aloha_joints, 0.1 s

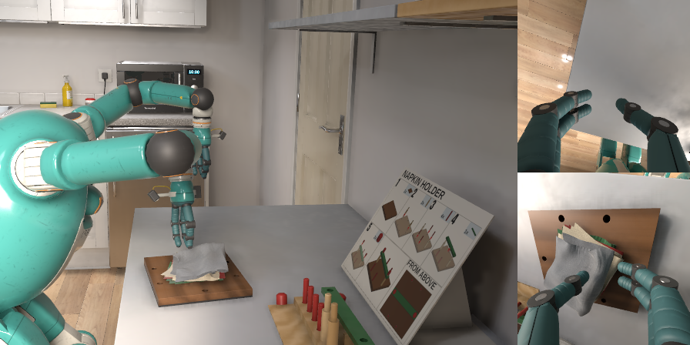R joints 120 69 -81 133 95 -96 -12, 391 -185 80, 6 -24 -97, -20 95 -25, 41, tips 0 -30 146, 12 28 147, -12 28 147. L joints 128 90 -88 112 -72 89 -26, 471 290 144, -1 0 -100, 26 -97 0, 34, tips 0 26 146, 12 -25 147, -12 -25 146. Torso joints 357. Base. Camera 305 -1546 559, 19 96 -22, 98 -18 3
[2.242, 1.567, -1.539, 1.954, -1.259, 1.552, -0.452, 0.27, 0.000, 0.026, 0.146, 0.012, -0.025, 0.147, -0.012, -0.025, 0.146, 2.094, 1.204, -1.409, 2.313, 1.662, -1.672, -0.216, 0.32, 0.000, -0.030, 0.146, 0.012, 0.028, 0.147, -0.012, 0.028, 0.147, 0.357, 0.000, 0.000, 0.000]

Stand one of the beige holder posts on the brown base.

[2.242, 1.567, -1.539, 1.955, -1.259, 1.553, -0.451, 0.27, 0.000, 0.026, 0.145, 0.012, -0.025, 0.147, -0.012, -0.025, 0.146, 2.091, 1.213, -1.378, 2.313, 1.690, -1.636, -0.221, 0.32, 0.000, -0.030, 0.146, 0.012, 0.028, 0.147, -0.012, 0.028, 0.147, 0.357, 0.000, 0.000, 0.000]
